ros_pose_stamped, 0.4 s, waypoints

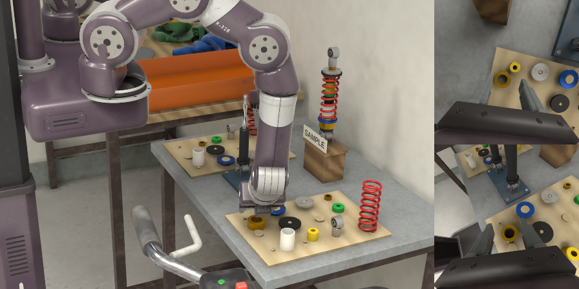R 374 -180 55, 24 67 -70, 94 -34 0, 56. L 602 176 52, 2 -26 -97, -100 -7 -1, 56. Base. Camera -260 -1369 840, 37 82 -43, 91 -40 1
right_pose: {position: {x: 0.3743, y: -0.1800, z: 0.0548}, orientation: {x: -0.754, y: -0.532, z: -0.315, w: 0.222}}
right_gripper: {position: 0.0560}
left_pose: {position: {x: 0.6017, y: 0.1762, z: 0.0515}, orientation: {x: 0.724, y: -0.678, z: 0.097, w: 0.086}}
left_gripper: {position: 0.0560}
base: {forward: 0.0000, left: 0.0000, turn_left: 0.000}

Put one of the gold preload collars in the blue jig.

right_pose: {position: {x: 0.3744, y: -0.1800, z: 0.0547}, orientation: {x: -0.754, y: -0.532, z: -0.315, w: 0.222}}
left_pose: {position: {x: 0.6060, y: 0.1787, z: 0.0442}, orientation: {x: 0.753, y: -0.646, z: 0.095, w: 0.076}}
left_gripper: {position: 0.0590}
base: {forward: 0.0000, left: 0.0001, turn_left: 0.000}
